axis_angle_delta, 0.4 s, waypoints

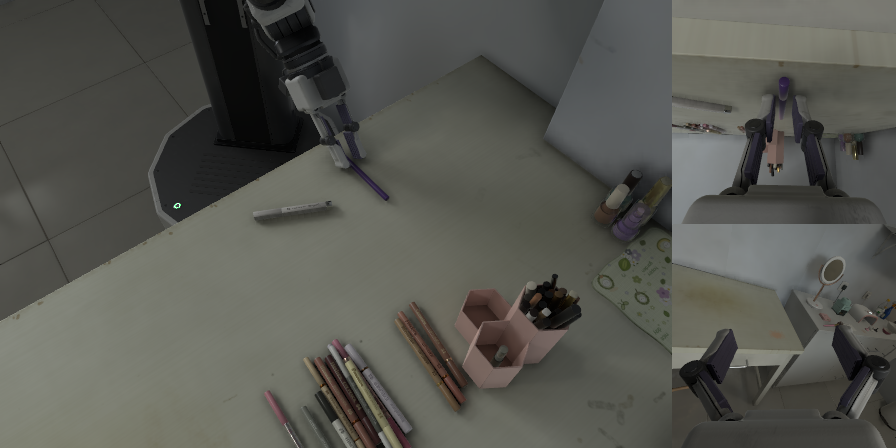R 564 -303 341, 91 41 -7, 40 -81 43, 96. L 380 337 19, 43 46 -78, -73 69 0, 18. Camera 894 414 607, -55 -11 -83, -16 99 -3

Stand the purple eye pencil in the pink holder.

right position: 0.0 0.0 0.0; rotation: -0.77 -0.63 -0.08 0.1
left position: 0.1 0.0 -0.1; gripper: 0.0
